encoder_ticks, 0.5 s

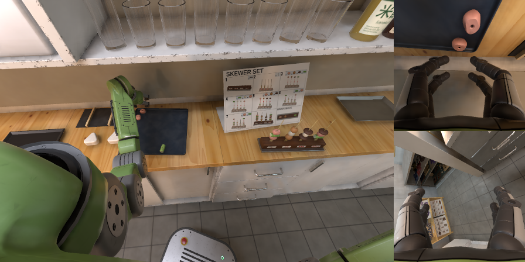R joints 47 -15 49 88 84 130 -15, 215 -615 101, -44 -61 -66, -1 74 -68, 126, tips 18 -74 147, 18 74 147, -18 74 147, -18 -74 147. L joints 35 25 15 78 155 102 48, 620 533 69, 53 22 -82, -39 92 0, 38, tips 19 27 147, 18 -27 147, -18 -27 147, -18 27 147. Torso joints 679. Base. Head 19 52. Camera 103 25 668, 58 20 -79, 33 -94 0
2587,1883,2606,3048,3005,3522,1881,126,18,-74,147,18,74,147,-18,74,147,-18,-74,147,2441,2338,2223,2940,3811,3212,2596,38,19,27,147,18,-27,147,-18,-27,147,-18,27,147,679,0,0,2048,2270,2643

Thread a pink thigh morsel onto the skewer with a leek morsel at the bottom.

2587,1883,2606,3048,3005,3522,1881,126,18,-74,147,18,74,147,-18,74,147,-18,-74,147,2432,2335,2216,2938,3801,3193,2632,40,19,27,147,18,-27,146,-18,-28,147,-18,28,147,679,0,0,2048,2271,2642
